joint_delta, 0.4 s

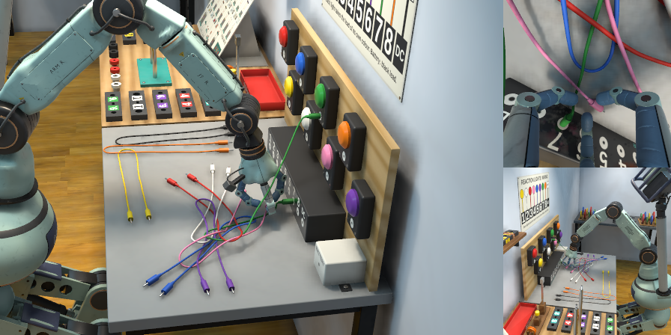R joints 11 26 101 7 26 -110, 544 -104 19, 26 -4 -96, -5 100 -5, 30, tips 0 -23 133, 20 11 133, -20 11 133. Torso joints 105. Base. Camera 202 -1495 988, 18 84 -52, 98 -19 4

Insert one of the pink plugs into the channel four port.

R499516501493479508501t500501500i501501499m500501499 B500500500
